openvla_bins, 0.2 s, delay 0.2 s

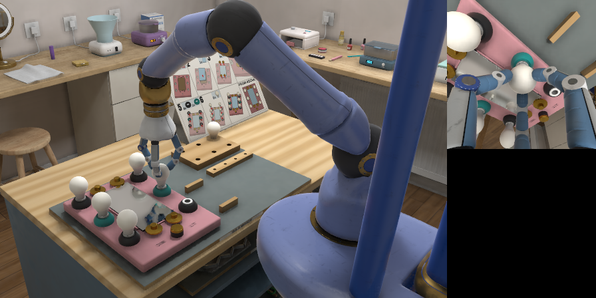R -162 46 1172, -1 89 46, 84 26 -49, 33, tips 0 -23 145, 21 13 145, -21 14 145. Base. Camera 696, 1 -89 -46

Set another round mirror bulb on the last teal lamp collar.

128 128 129 129 133 131 57 128 125 128 134 130 130 124 132 130 128 128 128
